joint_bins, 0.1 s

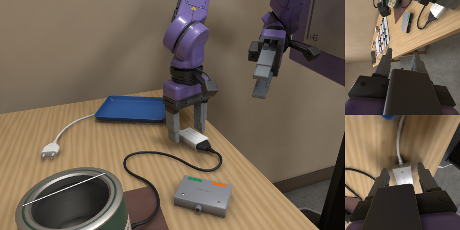R joints 115 1 54 86 102 71 -70, 473 41 24, 0 0 -100, -88 -48 0, 66. L joints 140 -15 65 122 -25 -126 125, 323 75 137, 51 73 -45, -22 -40 -89, 46. Torso joints 662. Camera 579 595 344, -12 -89 -45, -99 15 -3

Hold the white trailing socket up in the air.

128 128 128 128 128 128 128 179 128 128 128 128 128 128 128 125 128
